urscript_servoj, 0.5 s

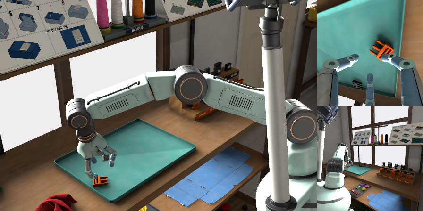R joints -49 55 47 -22 83 3, 440 433 51, 5 -29 -95, 63 75 -20, 61, tips 0 -39 147, 33 19 147, -33 19 147. Torso joints 162. Base. Camera -492 1137 879, 61 -65 -46, -73 -68 -1
servoj([-0.8511, 0.9561, 0.8218, -0.3823, 1.4436, 0.0488])
rq_move(146)
set_thumb([0.000, -0.039, 0.147])
set_index([0.033, 0.019, 0.147])
set_middle([-0.033, 0.019, 0.147])
set_torso([0.162])
set_base([0.000, 0.000, 0.0000])

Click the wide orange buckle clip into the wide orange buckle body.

servoj([-0.8494, 0.9510, 0.8666, -0.3845, 1.4060, 0.0623])
